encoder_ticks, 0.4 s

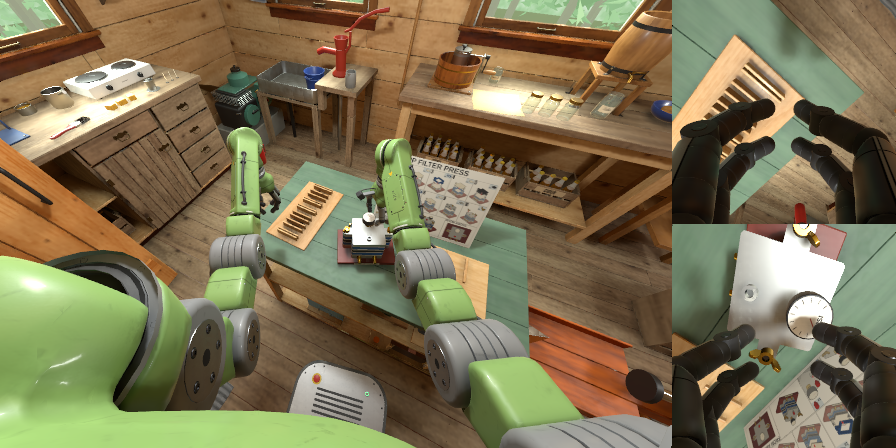R joints -19 43 15 51 128 138 116, 630 -2 209, 1 0 -100, 86 51 1, 46, tips 19 -31 146, 18 31 146, -18 31 146, -18 -31 146. L joints 21 16 55 41 57 -144 -26, 564 382 219, 0 0 -100, -46 89 0, 14, tips 18 15 146, 18 -15 146, -18 -15 147, -18 15 147. Torso joints 796. Base. Camera 107 21 834, 58 14 -80, 24 -97 0
1827,2534,2215,2633,3499,3619,3367,46,19,-31,146,18,31,146,-18,31,146,-18,-31,146,2286,2225,2669,2515,2700,406,1747,14,18,15,146,18,-15,146,-18,-15,147,-18,15,147,796,0,0,2048

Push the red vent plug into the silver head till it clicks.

1917,2309,2417,2735,3344,3815,3156,46,18,-32,147,18,31,147,-18,31,146,-18,-31,146,2286,2227,2667,2516,2699,408,1745,14,18,14,146,18,-16,147,-18,-15,147,-18,14,146,796,0,0,2048
